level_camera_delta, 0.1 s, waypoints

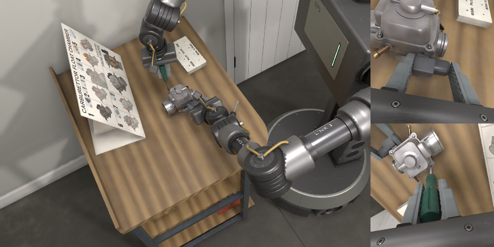R -198 1024 787, 0 100 0, -99 0 -15, 20. L -97 1155 741, -40 58 72, 87 0 49, 50. Base. Camera 1989, -10 86 49, 99 12 0

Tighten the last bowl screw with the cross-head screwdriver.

R500504500500502500490 L499500500501501501491
